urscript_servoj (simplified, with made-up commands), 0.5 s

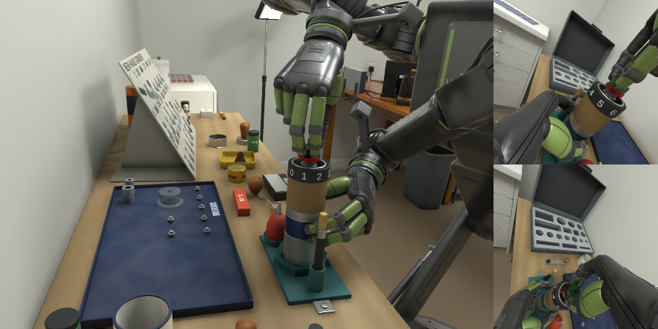R joints 108 21 -101 96 78 -58 51, 519 24 195, 0 -1 -100, 85 52 0, 19, tips 16 29 124, 23 62 125, 6 65 125, -10 43 56, -22 42 51. L joints 90 -1 -127 102 31 -109 -143, 519 24 76, 90 -23 -37, -25 -97 0, 47, tips 15 -16 124, 24 -78 126, 7 -78 125, -10 -43 56, -22 -42 50. Torso joints 368. Base. Camera 859 405 350, -49 -80 -35, -86 51 3
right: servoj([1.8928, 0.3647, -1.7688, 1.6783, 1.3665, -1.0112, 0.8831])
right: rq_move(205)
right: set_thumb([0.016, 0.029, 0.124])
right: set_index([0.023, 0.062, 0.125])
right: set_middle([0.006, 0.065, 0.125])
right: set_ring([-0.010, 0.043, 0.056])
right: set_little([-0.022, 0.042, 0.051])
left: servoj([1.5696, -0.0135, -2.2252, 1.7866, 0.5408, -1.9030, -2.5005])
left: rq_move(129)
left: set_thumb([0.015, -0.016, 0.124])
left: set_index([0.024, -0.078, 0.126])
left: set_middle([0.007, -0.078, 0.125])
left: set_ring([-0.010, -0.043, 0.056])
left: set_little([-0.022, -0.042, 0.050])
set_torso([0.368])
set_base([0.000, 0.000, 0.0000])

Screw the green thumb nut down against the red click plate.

right: servoj([1.9250, 0.0610, -1.7946, 1.4924, 1.3192, -1.6100, 1.8931])
right: rq_move(245)
right: set_thumb([0.016, 0.040, 0.121])
right: set_index([0.023, 0.058, 0.124])
right: set_middle([0.006, 0.057, 0.123])
right: set_little([-0.021, 0.041, 0.051])
left: servoj([1.5701, -0.0125, -2.2254, 1.7896, 0.5406, -1.9043, -2.4983])
left: rq_move(168)
left: set_thumb([0.017, -0.047, 0.116])
left: set_index([0.022, -0.062, 0.123])
left: set_middle([0.006, -0.063, 0.121])
left: set_ring([-0.010, -0.043, 0.055])
left: set_little([-0.022, -0.042, 0.051])
set_base([0.000, 0.000, -0.0001])
